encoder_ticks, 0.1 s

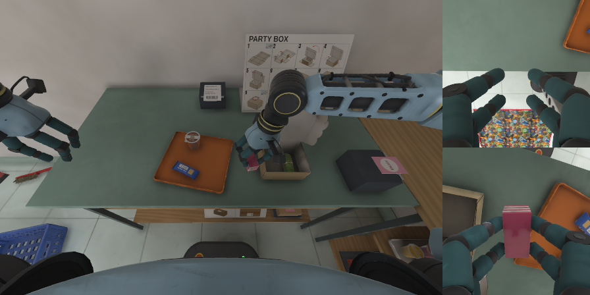R joints 107 45 -104 122 103 -73 -30, 378 -87 107, -3 16 -99, -24 96 16, 24, tips 19 -19 130, 19 21 131, -19 21 131, -19 -19 131. L joints 135 92 -109 125 -75 112 -54, 332 369 211, 0 -1 -100, 0 -100 1, 26, tips 19 21 131, 19 -21 131, -19 -21 131, -19 21 131. Torso joints 621. Base. Head 0 54. Camera 126 2 511, 58 0 -81, 0 -100 0
3266,2555,859,3437,3219,1219,1712,24,19,-19,130,19,21,131,-19,21,131,-19,-19,131,3581,3099,810,3475,1189,3320,1439,26,19,21,131,19,-21,131,-19,-21,131,-19,21,131,621,0,0,2048,2048,2667

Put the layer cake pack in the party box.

3272,2678,845,3474,3211,1207,1739,9,19,-8,126,19,1,124,-19,3,124,-19,0,123,3581,3099,810,3475,1189,3320,1439,26,19,21,131,19,-21,131,-19,-21,131,-19,21,131,621,0,0,2048,2050,2666
